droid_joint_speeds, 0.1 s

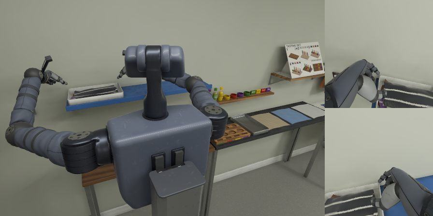R joints 93 22 -76 73 46 -52 100, 764 -20 1443, 43 64 -64, 89 -43 18, 31, tips 14 15 124, 15 79 126, 7 44 74, -10 41 66, -21 39 59. L joints 78 43 -44 66 70 -53 49, 768 310 1444, 42 -65 -63, -90 -41 -18, 31, tips 15 -15 124, 15 -79 126, 6 -43 74, -10 -41 65, -22 -39 59. Torso joints 934. Base. Camera -455 174 1816, 83 -32 -45, -37 -93 -1

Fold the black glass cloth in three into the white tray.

[0.05, 0.19, 0.06, 0.45, 0.02, -0.28, 0.09, 0.57, 0.000, -0.019, 0.000, 0.000, 0.018, 0.000, 0.000, 0.000, 0.000, 0.000, 0.000, 0.000, 0.000, 0.000, 0.000, -0.06, 0.24, 0.05, 0.43, -0.01, -0.17, 0.20, 0.57, -0.004, 0.019, 0.000, 0.000, -0.019, 0.000, 0.000, 0.000, 0.000, 0.000, 0.000, 0.000, 0.000, 0.000, 0.000, 0.001, 0.000, 0.000, 0.00]
